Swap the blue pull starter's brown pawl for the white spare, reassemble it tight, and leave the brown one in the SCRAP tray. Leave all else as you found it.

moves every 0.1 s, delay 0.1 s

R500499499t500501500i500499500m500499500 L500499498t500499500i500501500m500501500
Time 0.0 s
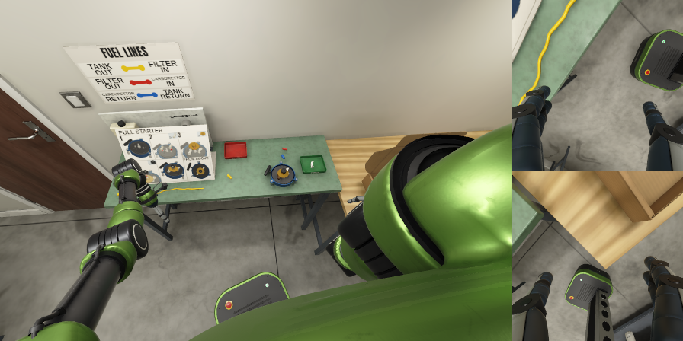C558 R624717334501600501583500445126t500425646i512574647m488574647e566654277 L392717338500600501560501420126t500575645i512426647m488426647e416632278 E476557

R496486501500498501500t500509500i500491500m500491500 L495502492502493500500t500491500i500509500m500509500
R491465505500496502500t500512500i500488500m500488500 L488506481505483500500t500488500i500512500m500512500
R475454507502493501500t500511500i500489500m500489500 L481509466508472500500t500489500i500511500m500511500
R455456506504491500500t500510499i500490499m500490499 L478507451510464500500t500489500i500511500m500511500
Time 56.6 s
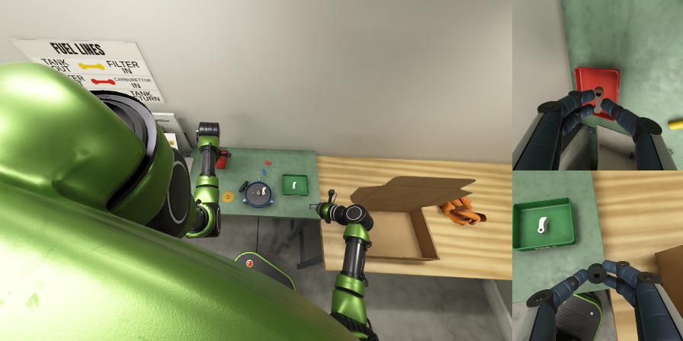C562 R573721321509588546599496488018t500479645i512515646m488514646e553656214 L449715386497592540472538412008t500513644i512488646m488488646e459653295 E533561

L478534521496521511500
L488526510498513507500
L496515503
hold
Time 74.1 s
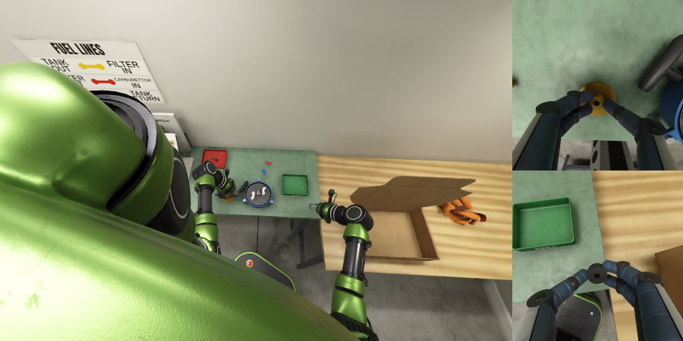C562 R573720321509588546599496488018t500479645i512515646m488514646e553656215 L466734340497600501599504485012t500515644i512487646m488486646e462655260 E533561

hold
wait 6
L500492499
L500483499
L504464499503500500500
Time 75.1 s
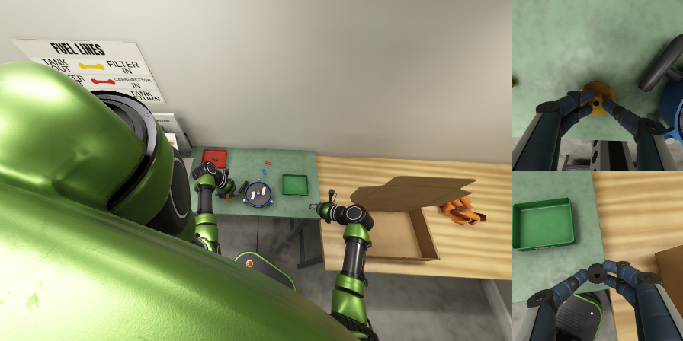C562 R573721321509588546599496488018t500479645i512515646m488514646e554656215 L466734340496600501599504485012t500515644i512487646m488486646e462655260 E533561

L510449498505500499500
L525442498506500498500
L541446498505500498500
L558461499502500498500
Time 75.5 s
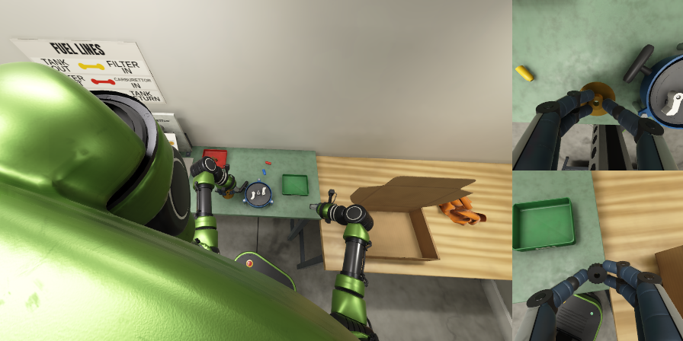C562 R574720321510588546599496488018t500479645i512515646m488514646e554656214 L470718340497600506599503485012t500515645i512487646m488486646e462654253 E533561

L569477499500500498500
L572492500496500500500
L568501500494500501500
L553508500494500501500
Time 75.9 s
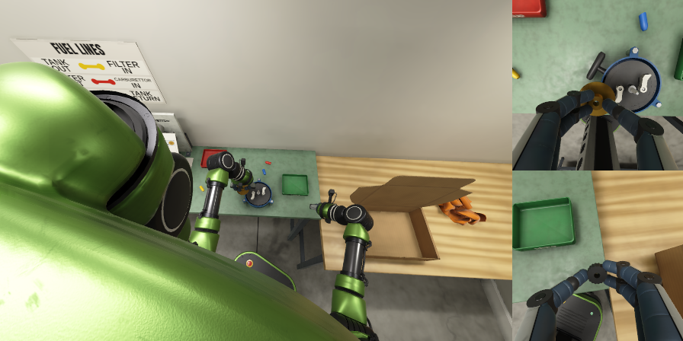C562 R574721321510588546599496488018t500479645i512515646m488514646e554656215 L489711340498600506599503485012t500515645i512487646m488486646e457654255 E533561

L535512499
L518511499
hold
hold
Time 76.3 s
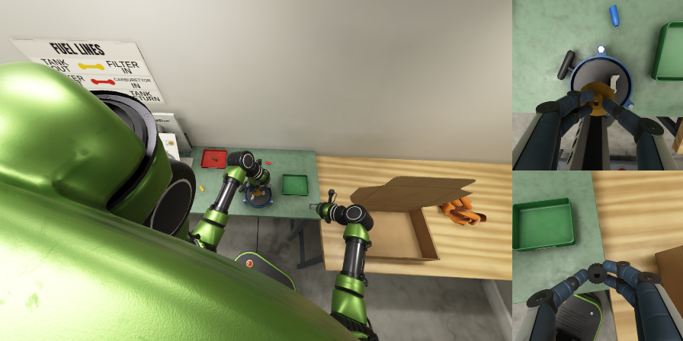C562 R573721321509588546599496488018t500479645i512515646m488514646e553656214 L503714340496600501599504485012t500515645i512487646m488486646e456655261 E533561

hold
L500500499
hold
hold
L500500499
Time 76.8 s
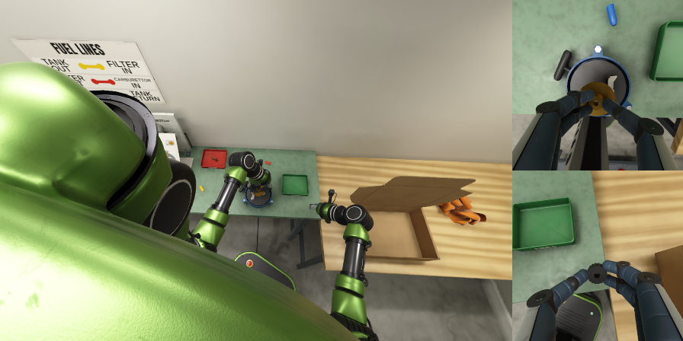C562 R573721321509588546599496488018t500479645i512515646m488514646e553656214 L504714340497600501599503485012t500515645i512487646m488486646e456655262 E533561

L500501499
L501502499
L501503499
L500505499
L500506499
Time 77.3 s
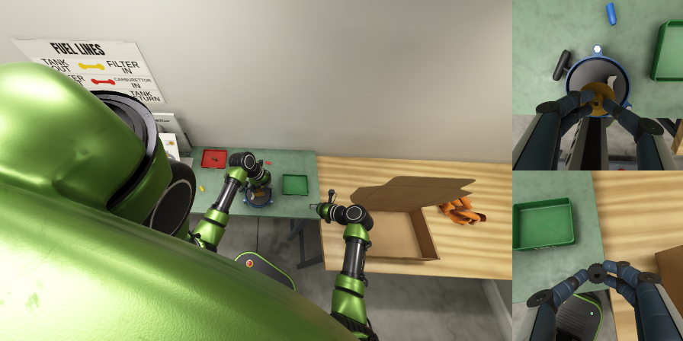C562 R573720321509588546599496488018t500479645i512515646m488514646e553656214 L504715340497600501599503485012t500515645i512487646m488486646e456655262 E533561

L499506499
L499506499
L499506499
L500506499
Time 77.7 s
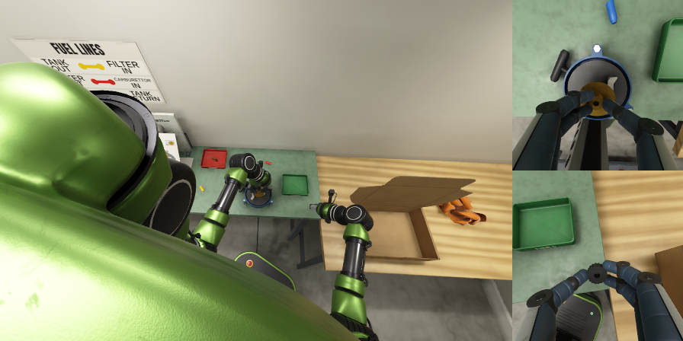C562 R573721321509588546599496488018t500479645i512515646m488514646e553656214 L504717340497600501599503485012t500515645i512487646m488486646e456655262 E533561

L500505499
L500505499
L500506499
L500506499
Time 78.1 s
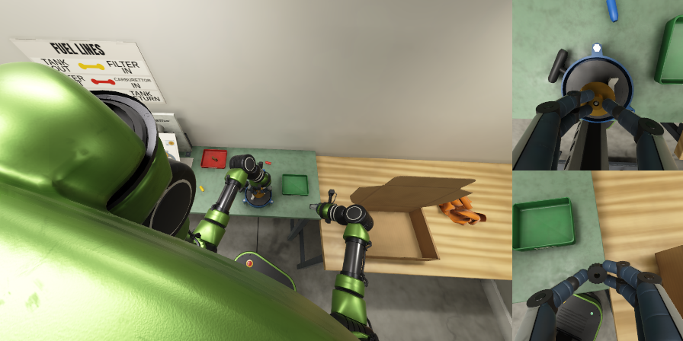C562 R573721321509588546599496488018t500479645i512515646m488514646e553656214 L504719340497600501599503485012t500515645i512487646m488486646e456655262 E533561

L500506499
L499505499
L499505499
hold
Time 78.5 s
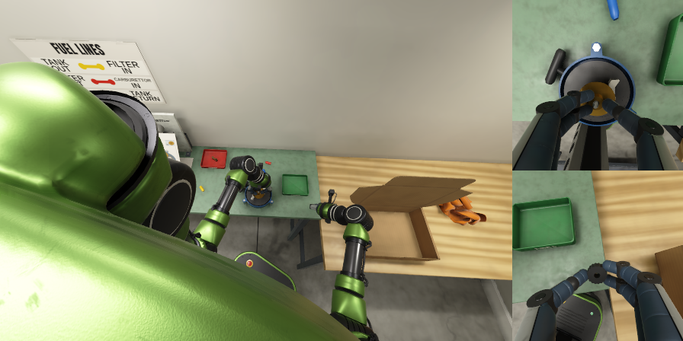C562 R573721321509588546599496488018t500479645i512515646m488514646e553656214 L504722340497600501599503485012t500515645i512487646m488486646e456655263 E533561

hold
hold
L500500499500501501500t500495499i500505499m500504499
Lt500498500i500502500m500501500
Lt500501500i500499500m500499500
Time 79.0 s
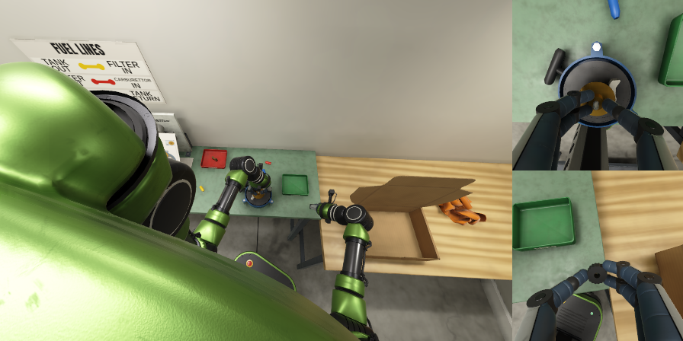C562 R573721321509588546599496488018t500479645i512515646m488514646e553656215 L504722340497600501599503485011t500515645i512487646m488486646e457655263 E533561

R498497500 L499500499500500500500t500502500i500498500m500498500
R489485502498496499500 L499494499t500504500i500497500m500497500
R477472505497492498500 L499486499t500505500i500496500m500496500
R459467510498486497500 L500480499
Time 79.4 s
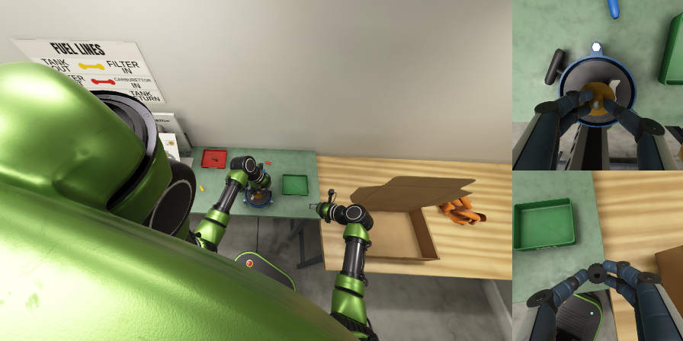C562 R573720321509589545599496489018t500479645i512515646m488514646e553656215 L504722340496600501599504485016t500517645i512484647m488484646e456655263 E533561

R444472513500481497500 L497477500501499500500i500496500m500497500
R432481515501476497500 L483474505506499498500
R427489517502473497500t500512496i500490496m500489495 L466472511511498496500t500501501
R425494517502472496500t500514495i500489496m500488494 L450475516513498496500m500499500
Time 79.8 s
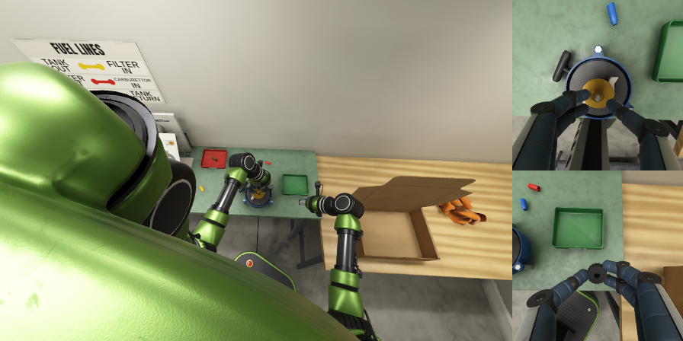C562 R557710326504589546599492507018t500479645i512515646m488514646e553656217 L502715341497600502599504485023t500521645i512480647m488480646e456655261 E533561

R425497518501472496500t500515494i500487495m500487494 L442481519514497497500
R426499518496472494500 L438487521513496499500
R428500518490473493500 L437491522514496500500
R434501518480477492500t500515495 L436493523515496501500
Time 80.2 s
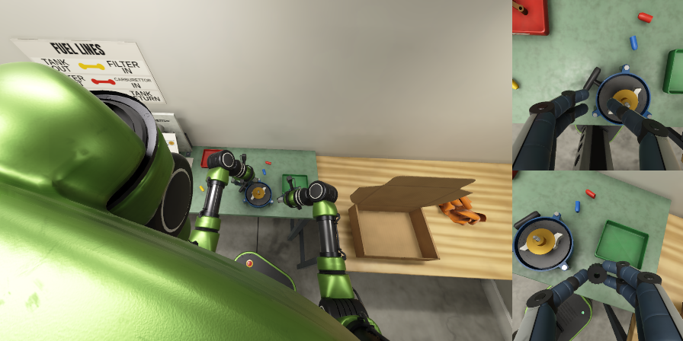C562 R533709332495589546592486538018t500480645i512515646m488514645e552654227 L486708347501599517599501489025t500522646i512480647m488479646e459654254 E533561

R441502517473481490500 L438495521515496502500
R449503515470486490500 L445496518515497502500
R456504512472488491500 L454497515514498502500
R466507508479492494500 L469498509510498501500
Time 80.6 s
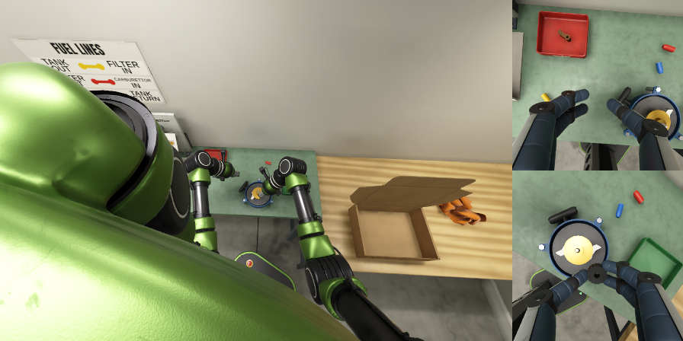C562 R513711338496598520579491561018t500480645i512515646m488514645e544646252 L466706355500594533600502493025t500522646i512480647m488479646e464654253 E533561

R477511504487494497500 L483498504
R488511500493497499500
hold
Rt500514495i500489496m500488495
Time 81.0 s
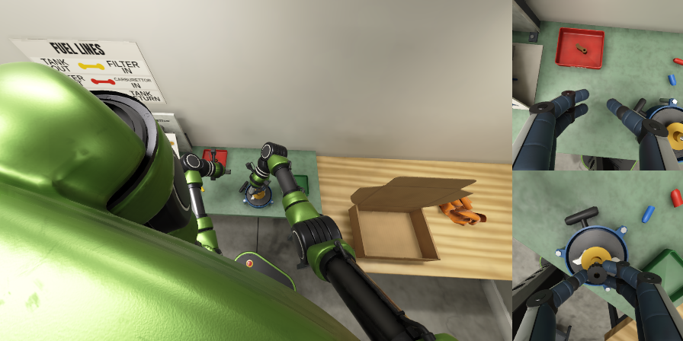C562 R504715340501600500573499568018t500480645i512515646m488514645e537631272 L458706358499591541600503495025t500522646i512480647m488479646e467654253 E533561

Rt500510497i500492497m500491497
hold
hold
hold
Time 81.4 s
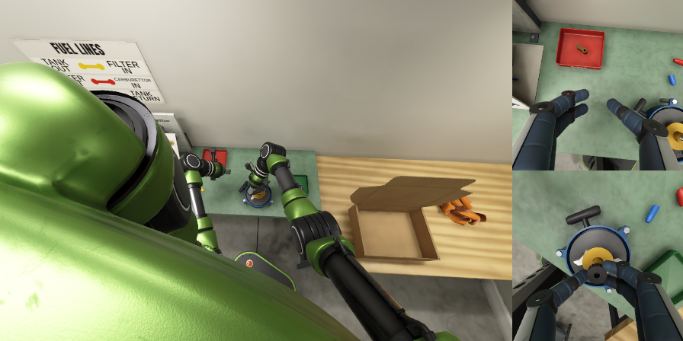C562 R503715340500600500573500568018t500479645i512515646m488514646e536631272 L458706358499591541600504495025t500522646i512480647m488479646e467654253 E533561

hold
R501500498
R502502499
R502504499
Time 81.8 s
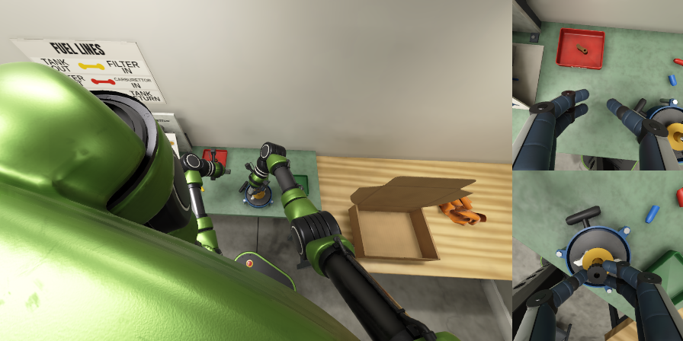C562 R504715340500600500573500568018t500479645i512515646m488514646e536631272 L458706358499591541600504495025t500522646i512480647m488479646e467654253 E533561

R501505499
R500506498
R500506498
R500506498
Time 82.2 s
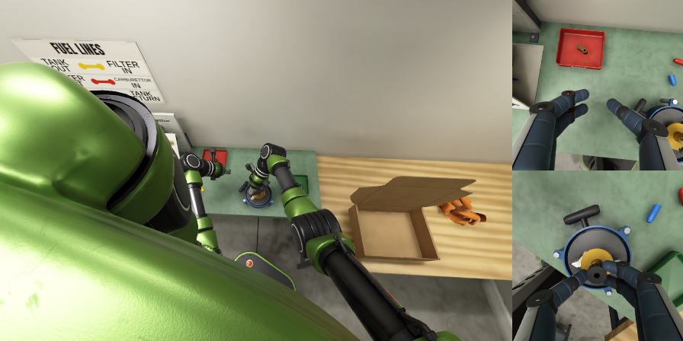C562 R504717340500600500573500568018t500479645i512515646m488514646e536630273 L458706358499591541600504495025t500522646i512480647m488479646e467654253 E533561

R500505498
L500499498
R500501498t500512496i500490497m500489496
Rt500514495i500489496m500488495
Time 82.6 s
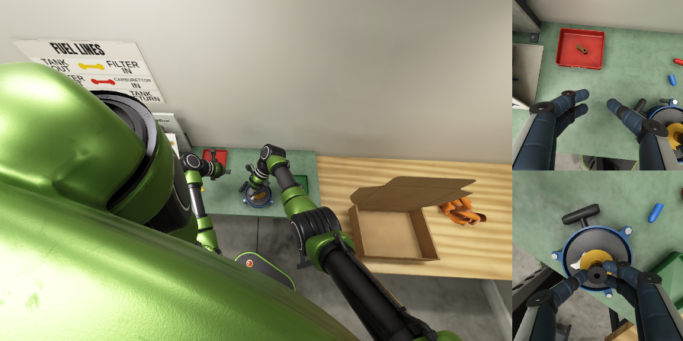C562 R504718340500600500573500568018t500479645i512515646m488514646e536629275 L458706358499591541600504495025t500522646i512480647m488479646e467654253 E533561

R500499498t500515495i500487496m500487495
hold
hold
Ri500487495
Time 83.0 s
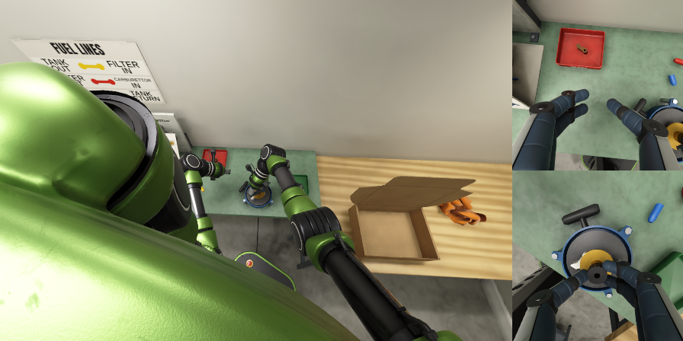C562 R504718340500600500573500568018t500480645i512515646m488514646e536629274 L458706358499591541600504495025t500522646i512480647m488479646e467654253 E533561

hold
hold
R500500498500516500500
R500500498500533500500
R500500498501546500500
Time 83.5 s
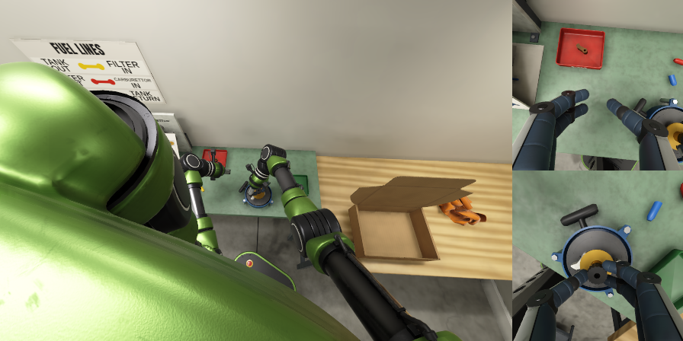C562 R504718340501600500578500562018t500480645i512515646m488514646e536630273 L458706358499591541600504495025t500522646i512480647m488479646e467654253 E533561

R500499497501551501500
R500500497501553501500
R500500498500554501500
R500500498500554501500
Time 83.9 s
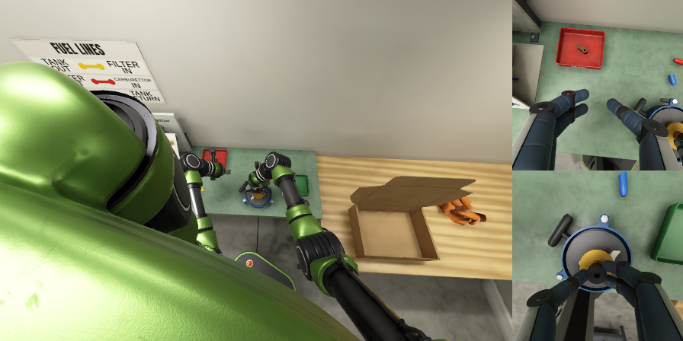C562 R504718340501600500600499504018t500480645i512515646m488514646e540642259 L458706358499591541600504495025t500522646i512480647m488479646e467654253 E533561

R500500498501554501500
R500500498501553501500
R499500498501553501500
R499500498501554500500
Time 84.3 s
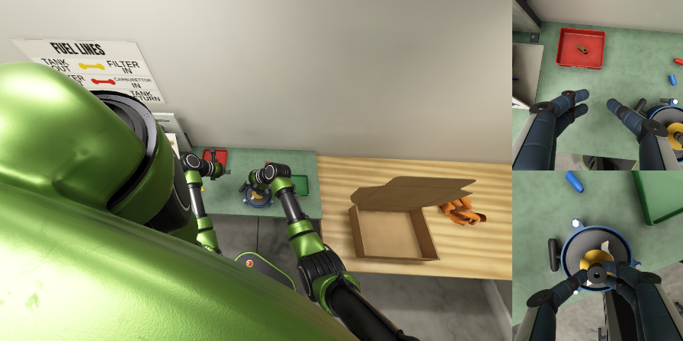C562 R504718340501600500588499453018t500479645i512515646m488514646e541646251 L458706358499591541600504495025t500522646i512480647m488479646e467654253 E533561

R499500498501551500500
R499500498501537500500
R499500498502521501500
hold
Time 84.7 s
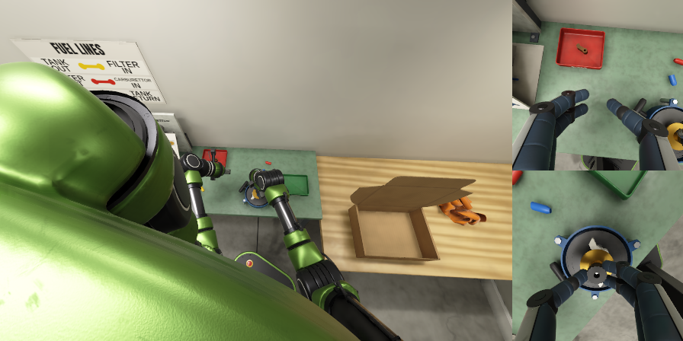C562 R503718340500600500555499416018t500479645i512515646m488514646e541649244 L458706358499591541600504495025t500522646i512480647m488479646e467654253 E533561

R500499498501503500500
hold
L500499499
hold
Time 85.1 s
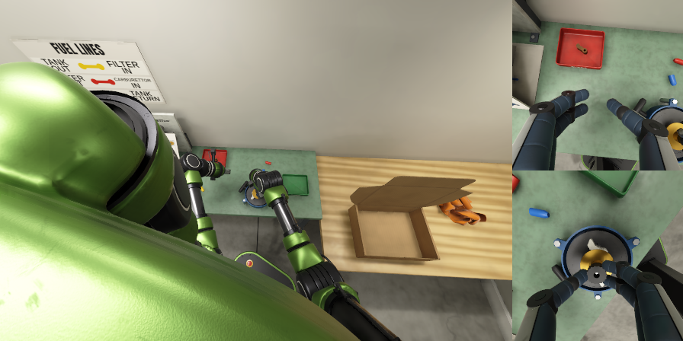C562 R503718340500600501551500414018t500479645i512515646m488514646e540649243 L458706358499591541600504495025t500522646i512480647m488479646e467654253 E533561

Rt500508498i500494498m500494498
R500500498500501500500t500499500i500499500m500499500
R503499494500500500500t500499500i500501500m500501500
R509499486500496500500t500498500i500503500m500503500
R516499484500493500500t500497500i500504500m500504500
R521499488500492500500t500495499i500511500m500511500
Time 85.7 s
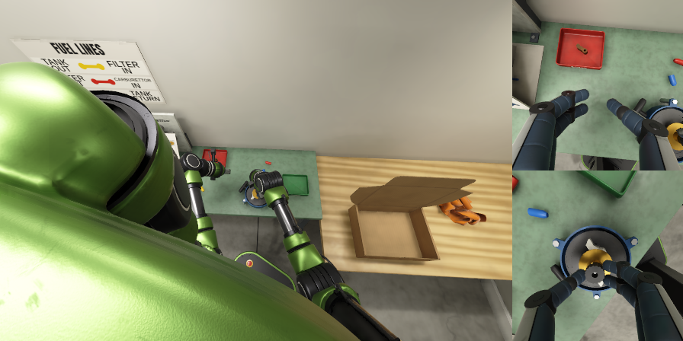C562 R504718339500600501551501414024t500474646i512516646m488515646e541650242 L458706358499591541600504495025t500522646i512480647m488479646e467654253 E533561

R524500492499491500500t500490498i500518500m500519500
R526500492499492500500t500491498i500519501m500520501
R523500489500492500500t500495498i500514500
R518500485500492500500
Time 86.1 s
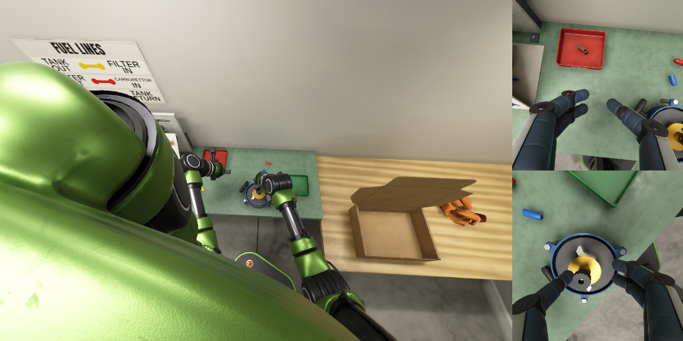C562 R511718336500600501559500419060t500455645i512532647m488531646e545651238 L458706358499591541600504495025t500522646i512480647m488479646e467654253 E533561

R511500482500491499500t500504500m500503500
R503500480499491499500t500508501i500501500
R494500479499490500500t500511501
R486501479499489500500t500514501
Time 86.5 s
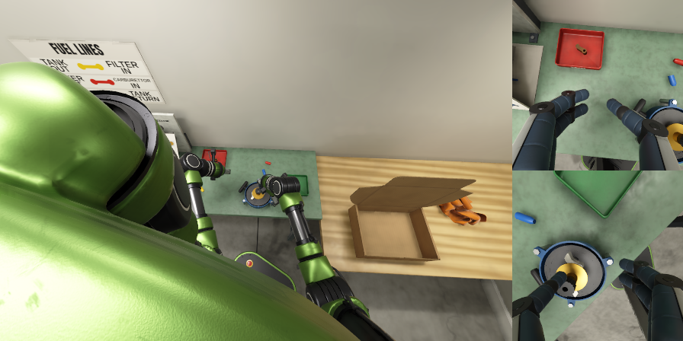C562 R515718332501600501565501424075t500447644i512539646m488538647e546652234 L458706357499591541600504495025t500522646i512480647m488479646e466654252 E533561

R478501482499488501500t500510500
R474501490499487500500
R479500505500489500500t500497501
R486501516500490500500t500497501
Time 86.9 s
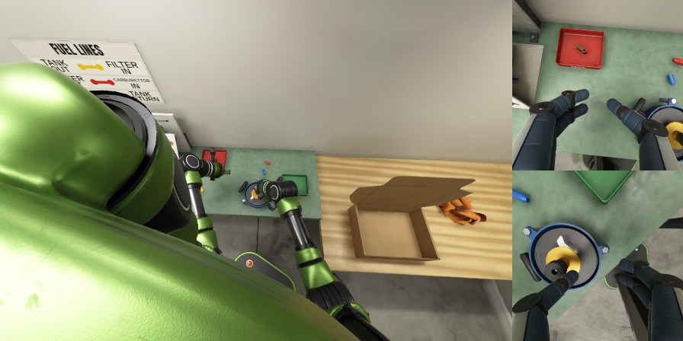C562 R510718328500600501572500431058t500463645i512539647m488539647e545653233 L457705358499591541600504495025t500522646i512480647m488479646e466654254 E533561

R494501520500491500500
R501500522500491500500
R508499521500492500500t500498500
R514499519500492500500
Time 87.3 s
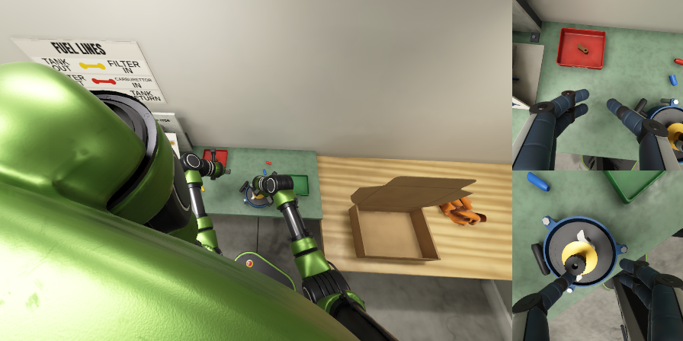C562 R507719334500600500580500440063t500458646i512539647m488539647e544650242 L458706358499591541600504495025t500522646i512480647m488479646e467654253 E533561

R519499513500493500500
R522499507501492500500t500504500
R522499499501492500500t500505500
R521499492500492500500t500507499
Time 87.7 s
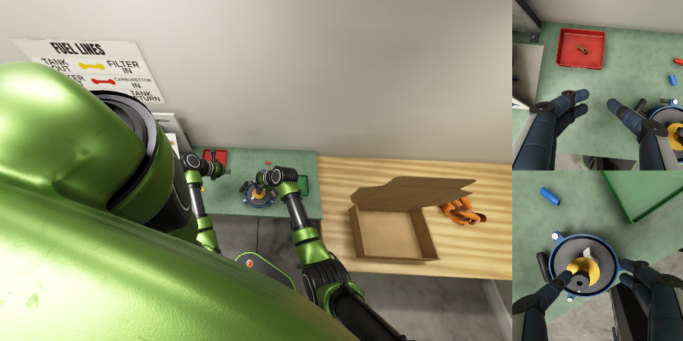C562 R512718339500600500585500447067t500455646i512539647m488539647e545649246 L458706358499591541600504495025t500522646i512480647m488479646e467654253 E533561

R516499485500492500500t500508499
R510500480499492500500t500509499
R502500477499491500500t500508500
R493500477499490500500
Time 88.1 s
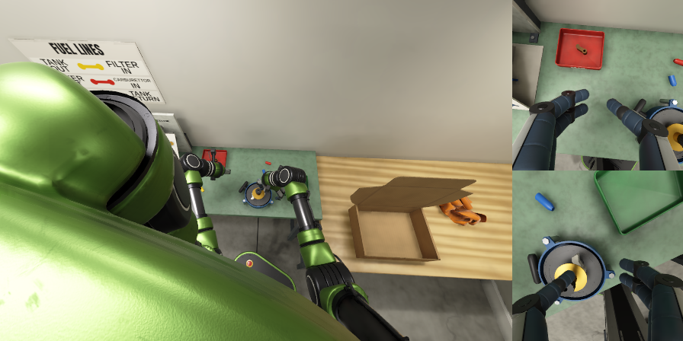C562 R517718337500600501589500453061t500461645i512539647m488539647e546650243 L458706357499591541600504495025t500522646i512480647m488479646e466654252 E533561

R487500484500490500500
R484501492500491500500t500498500
R483501501500492500500t500496500
R483501508500492500500t500495500
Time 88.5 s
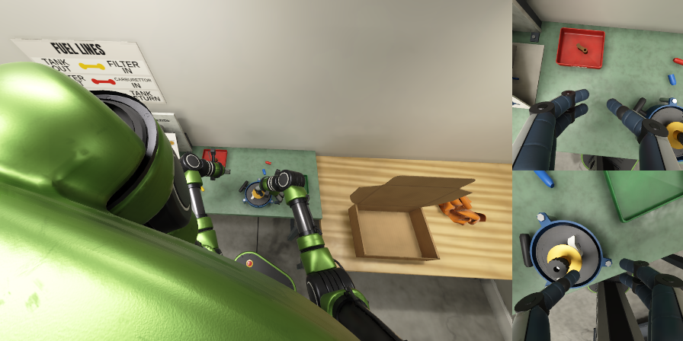C562 R514718332500600501593500463056t500465645i512539647m488539647e546651242 L458705358499591541600504495025t500522646i512480647m488479646e467654254 E533561

R486500515500492500500t500492501
R491499520500492500500t500492501
R497499524501492500500t500492501
R505499524501493500500t500496500
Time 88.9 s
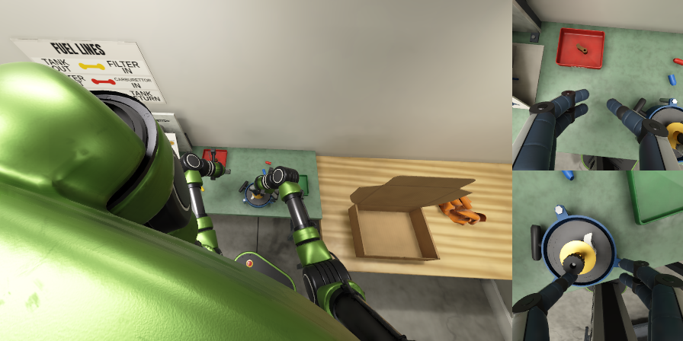C562 R509719336500600500597500474064t500458646i512539647m488539647e544647250 L458705358499591541600504495025t500522646i512480647m488479646e467654254 E533561

R512499520500493500500
R517499514500493500500t500501500
R520499507500492500500t500503500
R520498499500492500500t500505500
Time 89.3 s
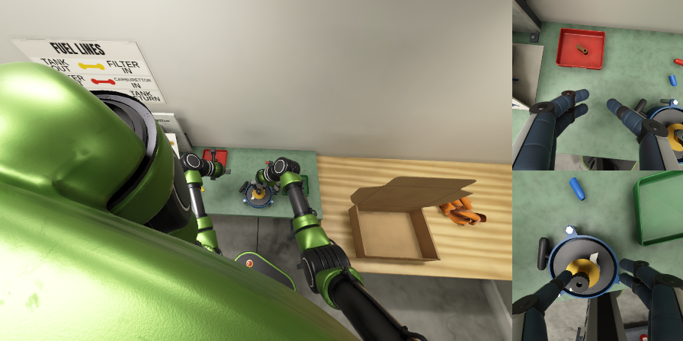C562 R512719342500600500598500481067t500454646i512539647m488539647e544644255 L458706358499591541600504495025t500522646i512480647m488479646e467654253 E533561

R518499492500492500500t500506500
R514499485500491500500t500508500
R508500479499491500500t500509499
R501501475499490500500
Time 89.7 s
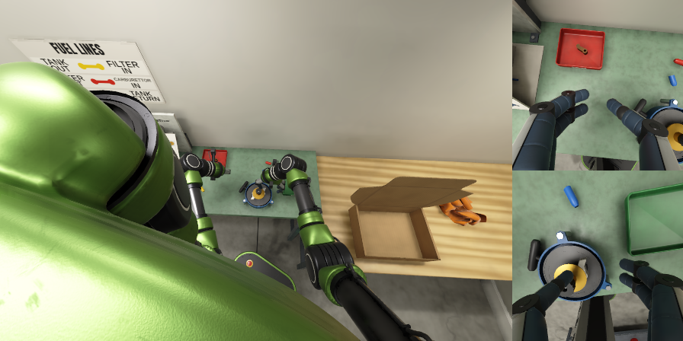C562 R518718342500600501599500489064t500458646i512539647m488539647e546644255 L458706357499591541600504495025t500522646i512480647m488479646e467654252 E533561

R493501478500490500500
R486501485500490499500t500498500
R482501494500491499500t500496501
R480500502500492500500t500496501
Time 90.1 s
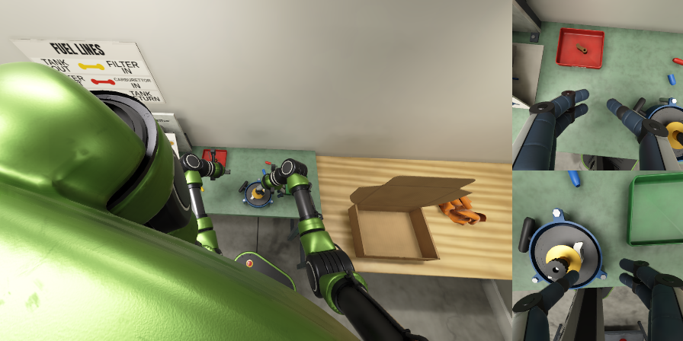C562 R516719337500600501600500499057t500465645i512539647m488539647e546646252 L458705358499591541600504495025t500522646i512480647m488479646e466654254 E533561

R481500509500492500500t500493501
R483500515500492500500t500493501
R488499517500494500500t500493501
R493498514t500497500
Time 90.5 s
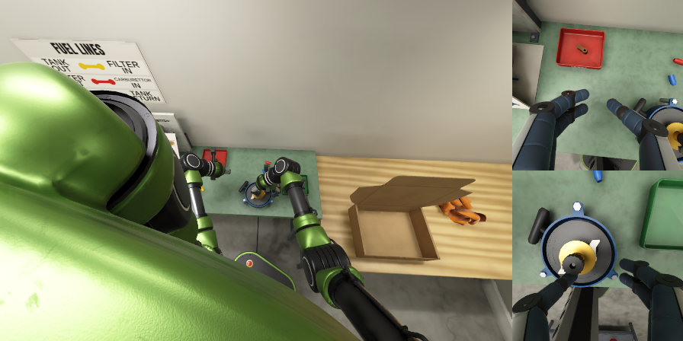C562 R510719338500600500599500510064t500458646i512539647m488539647e543642259 L458705358499591541600504495025t500522646i512480647m488479646e466654254 E533561

hold
Rt500501500
R501499498501500500500t500502500
hold
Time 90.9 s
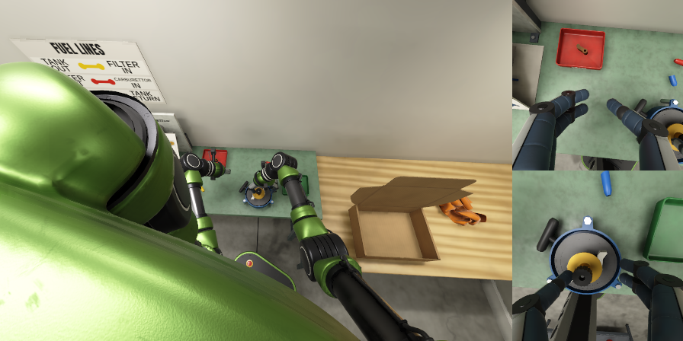C562 R509719340500600500599500512065t500456646i512539647m488539647e543641260 L458706358499591541600504495025t500522646i512480647m488479646e467654253 E533561

Rt500503500
R500499500t500504500
R502499506500497500500
R504499513500495500500t500504499
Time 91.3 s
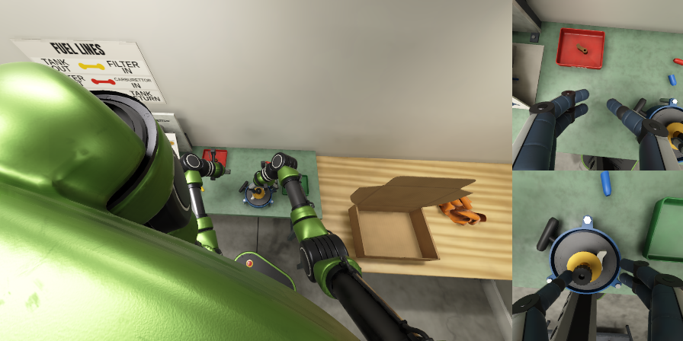C562 R509719341500600500599500512064t500457646i512539647m488539647e542640261 L458706358499591541600504495025t500522646i512480647m488479646e467654253 E533561

R509498517500493500500t500505499
R514498516500493500500
R519498511500493500500t500507500
R521499504500493500500t500508500
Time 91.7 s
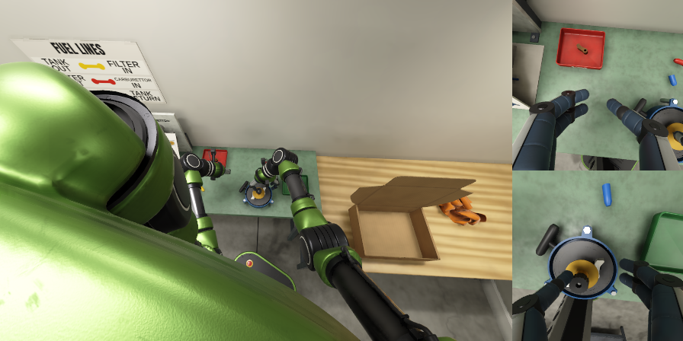C562 R511719345500600500598500519066t500456645i512539647m488539647e543636267 L458706358499591541600504495025t500522646i512480647m488479646e467654253 E533561

R521499494500493500500t500509500
R517499486500492500500t500508499
R511500480500492500500t500504500
R503500479500491500500t500499500
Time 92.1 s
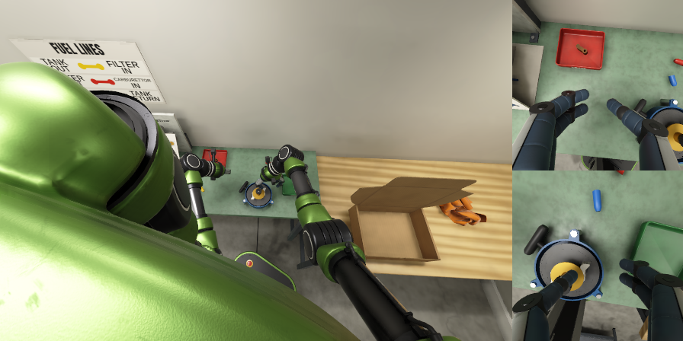C562 R517719345500600500597500525057t500465645i512539647m488539647e545635267 L458706357499591541600504495025t500522646i512480647m488479646e467654252 E533561

R495500482500492500500t500497500
R488500486500492500500t500496500
R483501492500493500500t500495501
R480500497500494500500t500493501
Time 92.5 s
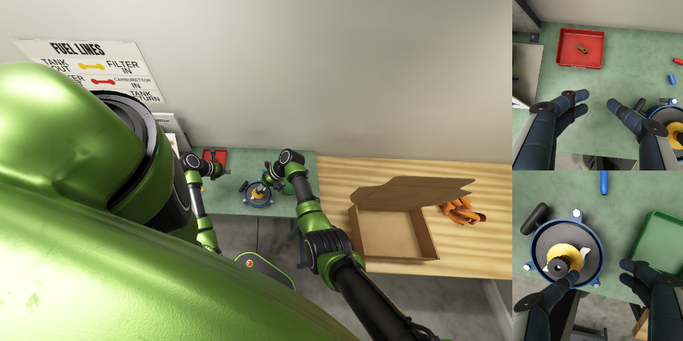C562 R516719341500600501594500534056t500466645i512539647m488539647e544639264 L458705358499591541600504495025t500522646i512480647m488479646e466654254 E533561

R478500504500496500500t500491501
R480499511t500491501
R485499519t500493500
R493499522
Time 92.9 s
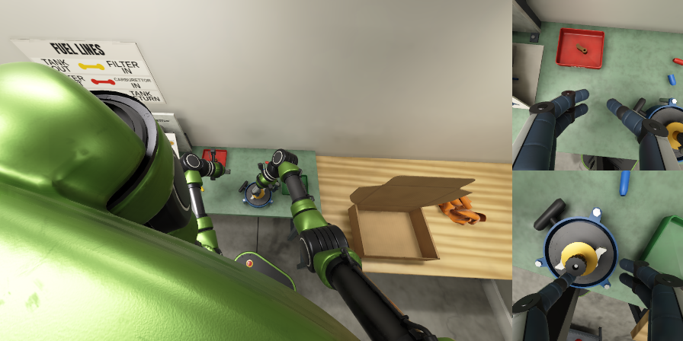C562 R510719340500600500592500540064t500458646i512539647m488539647e541637267 L458705358499591541600504495025t500522646i512480647m488479646e466654254 E533561

R502499521
R510498517t500502500
R516498510501498500500t500503500
R519498505501496500500t500505500
